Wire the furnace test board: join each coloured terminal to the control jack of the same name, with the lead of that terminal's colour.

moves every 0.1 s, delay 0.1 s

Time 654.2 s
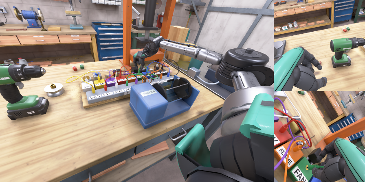C538 R510578413508598520429491570010t515529624i515564625m506544574r490540566l478539560e581529325 L372530280540588526556500417010t515472625i515435626m507457574r490460566l478461559e390523172 E461533

hold
hold
hold
R501501499
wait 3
R504499503
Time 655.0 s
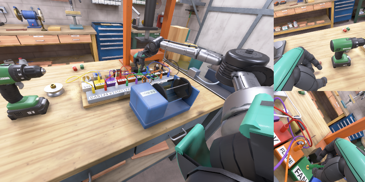C538 R510578413508598520429491570010t515529624i515564625m506544574r490540566l478539560e581529325 L372530280540588526556500417010t515472625i515435626m507457574r490460566l478461559e390523172 E461533

R507498506t500502500i500498500
R506499505t500504500i500496500
hold
Rt500504500i500496500
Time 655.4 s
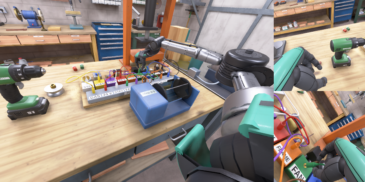C538 R512578415508598520429491570006t515532624i515561625m506543574r490540566l478539560e581529325 L372530280540588526556500417010t515472625i515435626m507457574r490460566l478461559e390523172 E461533

Rt500503500i501496500
Rt500503500i501496500
Rt500503500i501496500
Rt500504500i500496500
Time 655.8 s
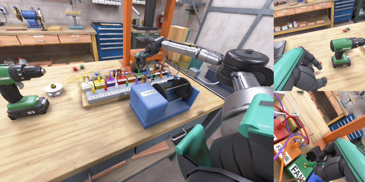C538 R512578415508598520429491570000t515536624i516557625m506543574r490540566l478539560e581529325 L372530280540588526556500417010t515472625i515435626m507457574r490460566l478461559e390523172 E461533

Rt500504500i500496500
Rt500503499i500496499
Rt501508497i502491497m500500498r500500498l501500498
Rt501512497i502488496m500500497r500500497
